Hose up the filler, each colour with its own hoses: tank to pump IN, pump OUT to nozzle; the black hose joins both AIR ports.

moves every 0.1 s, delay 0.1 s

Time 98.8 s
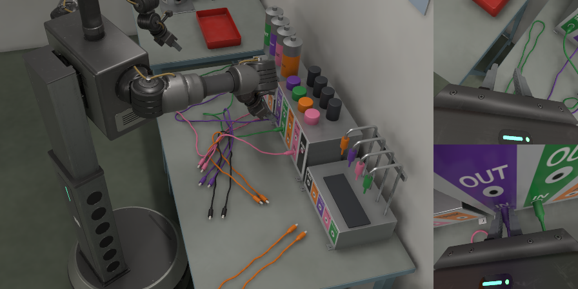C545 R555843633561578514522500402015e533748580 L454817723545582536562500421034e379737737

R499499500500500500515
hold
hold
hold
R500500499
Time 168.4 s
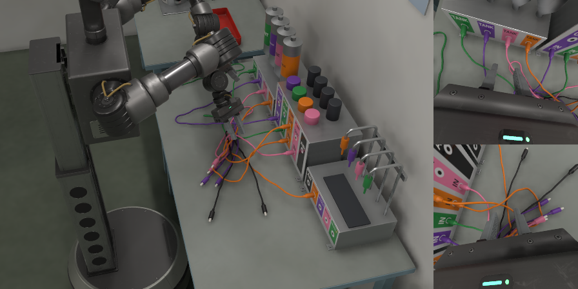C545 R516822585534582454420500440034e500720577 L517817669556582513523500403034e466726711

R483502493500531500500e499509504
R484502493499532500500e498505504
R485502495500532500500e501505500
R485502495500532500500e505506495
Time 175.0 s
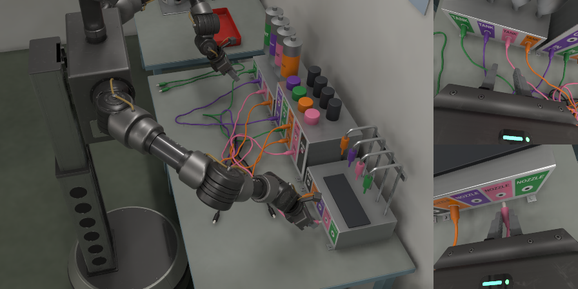C545 R577843503558581513522500402015e499747462 L517817669556582513523500403034e466726711

hold
hold
hold
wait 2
R503500501
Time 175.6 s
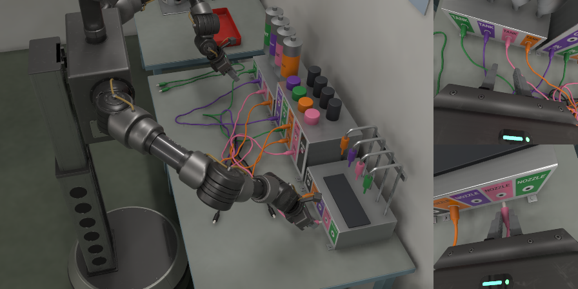C545 R578843504558581513522500402015e500747463 L517817669556582513523500403034e466727711

R506500503
R508500503
R508500503
R508500502
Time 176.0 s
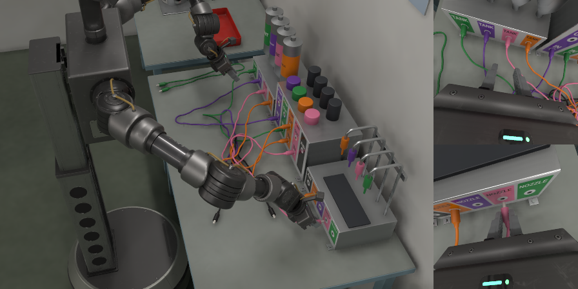C545 R580843505558581513522500402015e501748465 L517817669556582513523500403034e466727711

R509500502
R509500503
R512499504
R513499504
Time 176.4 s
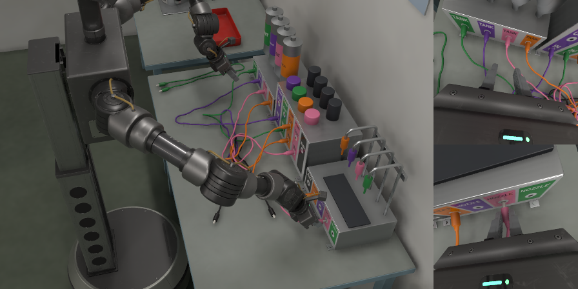C545 R581843505556582513522500402015e503748467 L517817669556582513523500403034e466727711

hold
R513499504 L503502501
hold
R513499505501500497500
R509499503
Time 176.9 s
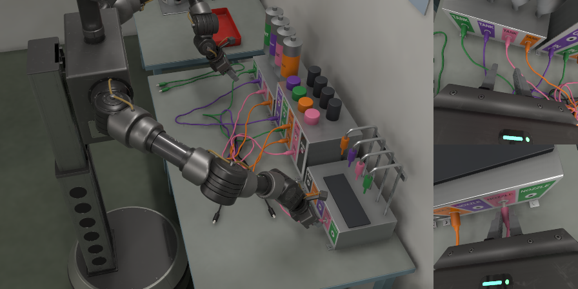C545 R581843505556582512522500402015e503748467 L517817669556582513523500403034e466727711

R502500501
R493500499
R485500497 L501500500
R483500495
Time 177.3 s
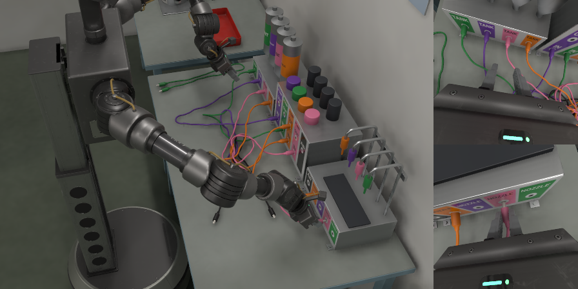C545 R580843505558581513522500403015e501748464 L518817669555582513523500403034e466727712

R492499496 L499499498
R500500498
hold
hold
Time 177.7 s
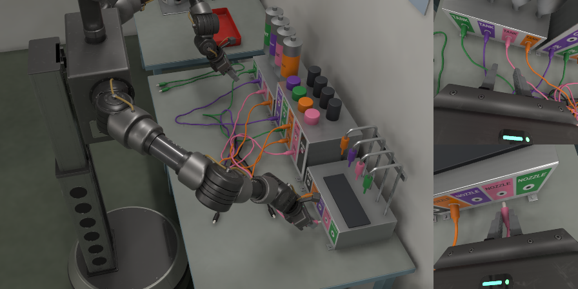C545 R577843504558580513522500403015e499748462 L517817669556582513523500403034e466727711

R500499501
R500499501 L499499501
R500499501
R501500500
